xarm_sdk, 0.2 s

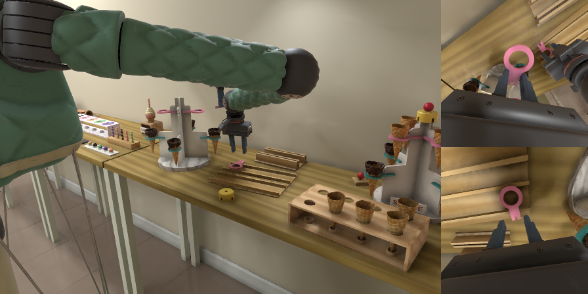R 781 -85 81, 13 4 -99, -35 94 0, 39. L 818 51 247, -2 -4 -100, -58 -81 4, 24. Base. Camera -131 -1004 555, 62 71 -33, 74 -67 -4
right.set_servo_cartesian([780.9, -85.5, 81.4, -179.8, 7.8, -159.7])
right.set_gripper_position(298)
left.set_servo_cartesian([817.9, 51.4, 246.9, 177.6, -0.5, -35.4])
left.set_gripper_position(182)
base.move(0.0, 0.0, 0.0)

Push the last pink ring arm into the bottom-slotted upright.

right.set_servo_cartesian([781.2, -84.4, 81.3, -180.0, 8.2, -159.7])
left.set_servo_cartesian([813.1, 92.9, 272.5, 176.7, 1.5, -15.7])
left.set_gripper_position(0)
